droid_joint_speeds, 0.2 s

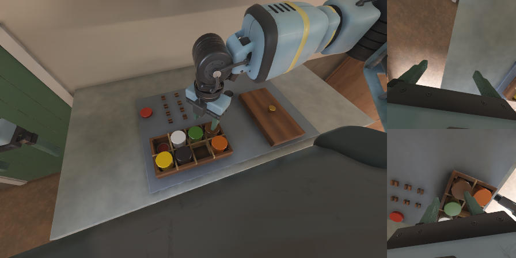R joints 134 37 -105 119 -85 80 -43, 435 -142 92, 0 -1 -100, -83 -55 1, 58. L joints -2 134 20 116 117 -57 39, 454 336 119, -1 0 -100, 0 -100 0, 110. Torso joints 332. Base. Head -19 58. Camera 203 -23 458, 50 -17 -85, -32 -95 0

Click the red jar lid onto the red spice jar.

[-0.09, -0.57, 0.09, -0.74, 0.12, 0.01, 0.95, 0.47, 0.01, 0.00, 0.00, 0.01, 0.00, 0.00, 0.01, 0.00, 0.000, 0.000, 0.000, 0.00, 0.00, 0.00]
